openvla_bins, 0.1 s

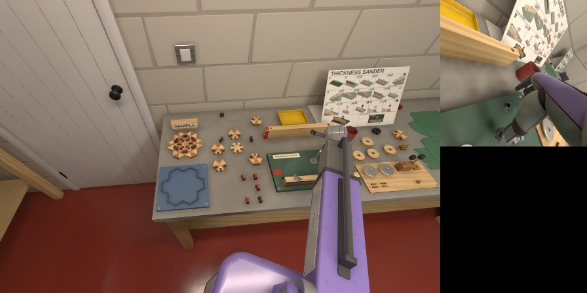R 532 18 980, 11 68 73, 71 -57 42, 57, tips 15 -4 122, 16 99 120, 7 36 86, -9 31 78, -18 32 70. Base. Camera 831, 0 -60 -80

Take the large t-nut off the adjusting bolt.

126 125 126 108 143 112 118 128 131 128 128 126 128 128 128 128 128 128 128 128 128 128 128 128 128
